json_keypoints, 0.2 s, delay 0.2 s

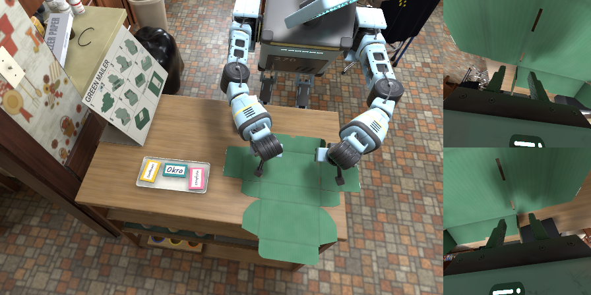R 584 -109 919, -47 -2 -88, 3 -100 1, 48. L 578 123 919, -47 -2 -88, 4 -100 0, 48. Base. Camera 1161 -164 1879, -51 -9 -86, -16 99 -2
{"right": {"points": [640.6, -106.0, 1025.2, 583.0, -74.8, 919.2, 585.1, -142.3, 919.6]}, "left": {"points": [633.7, 124.9, 1025.4, 579.0, 89.1, 919.3, 576.6, 156.6, 919.2]}, "base": [0.0, 0.0, 0.000]}

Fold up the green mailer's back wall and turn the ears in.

{"right": {"points": [655.2, -148.1, 1064.6, 654.8, -108.4, 946.3, 657.5, -176.5, 943.2]}, "left": {"points": [646.9, 168.7, 1065.6, 649.0, 127.3, 948.0, 646.5, 195.3, 943.7]}, "base": [-0.1, 0.0, 0.000]}
